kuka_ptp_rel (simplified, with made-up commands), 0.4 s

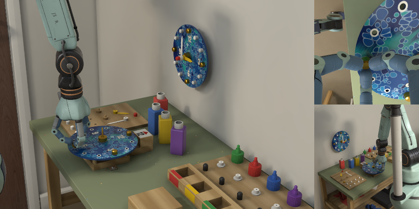R joints 11 16 144 7 12 11, 269 -58 71, 1 0 -100, 87 -49 1, 10, tips 0 -14 132, 11 6 133, -11 5 133. Torso joints 278. Base. Camera -145 -1325 779, 43 81 -41, 88 -47 1

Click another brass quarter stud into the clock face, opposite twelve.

PTP_REL {A1 0.23, A2 0.56, A3 -0.06, A4 0.50, A5 -0.48, A6 -0.73}
GRIP(0.0)
